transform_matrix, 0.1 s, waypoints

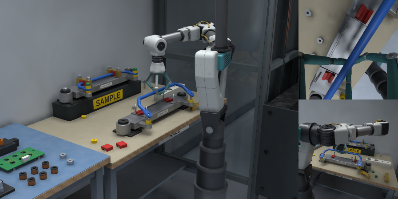R 380 -230 940, -1 -2 -100, -98 21 1, 3, tips 0 -8 167, 6 4 168, -6 5 168. Base. Camera -466 1726 1648, 40 -86 -32, -91 -42 0
matrix: -0.205 -0.979 -0.013 0.380 -0.979 0.205 -0.016 -0.230 0.018 0.009 -1.000 0.940; gripper: 0.003; thumb: 0.000 -0.008 0.167; index: 0.006 0.004 0.168; middle: -0.006 0.005 0.168
base: 0.000 0.000 0.000

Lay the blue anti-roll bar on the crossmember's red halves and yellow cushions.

matrix: -0.206 -0.979 -0.009 0.394 -0.978 0.206 -0.016 -0.232 0.017 0.006 -1.000 0.925; gripper: 0.000; thumb: 0.000 -0.005 0.165; index: 0.006 0.002 0.167; middle: -0.007 0.003 0.167
